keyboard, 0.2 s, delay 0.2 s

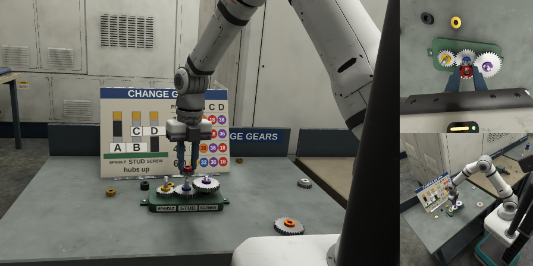R -14 332 835, 0 100 -1, 94 0 35, 25. Base. Camera 1306, 2 28 96, 100 -6 0

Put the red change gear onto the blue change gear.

> f3 x10
